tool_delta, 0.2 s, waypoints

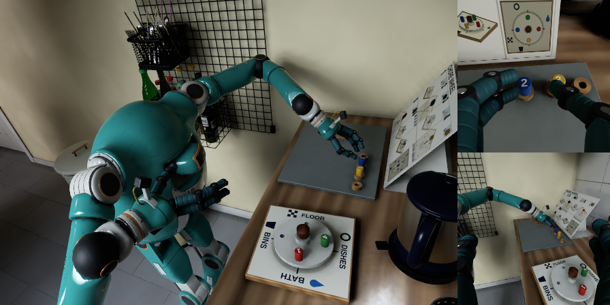R -136 423 500, 62 7 78, 78 -4 -62, 126, tips 0 -75 146, 12 74 147, -12 74 147. L 324 687 856, 65 61 -45, -56 0 -83, 34, tips 0 26 145, 12 -25 147, -12 -25 146. Base. Camera 777, -9 59 80, 99 15 0

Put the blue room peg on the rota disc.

R500500500 L495488503500501500499t500500500i500500500m500501500 B500500500
